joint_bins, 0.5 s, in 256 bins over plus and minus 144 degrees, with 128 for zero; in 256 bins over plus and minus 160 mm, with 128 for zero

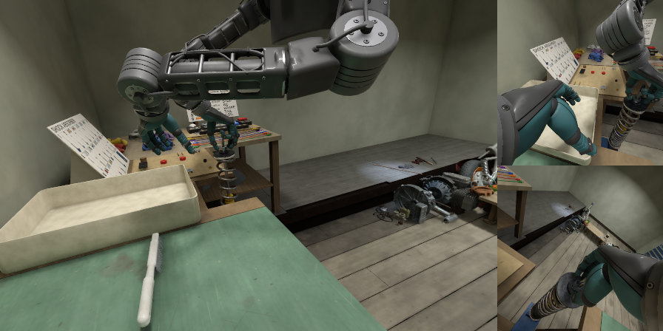R joints 60 17 -97 87 97 -86 -114, 320 -20 974, 0 1 -100, -100 -5 0, 31, tips 15 23 124, 24 69 126, 6 70 125, -10 40 66. L joints 28 32 -35 84 84 -75 -29, 480 129 1032, -43 -25 -87, -51 86 0, 91, tips 15 6 124, 21 -99 125, 4 -100 125, -13 -99 121. Torso joints 572. Base. Camera 517 737 1182, -33 -88 -35, -93 37 -7

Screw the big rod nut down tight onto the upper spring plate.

128 126 127 127 127 126 125 37 128 132 128 128 122 128 128 121 128 128 128 128 128 128 128 128 128 128 128 241 128 128 128 128 128 128 128 128 128 128 128 128 128 128 128 128
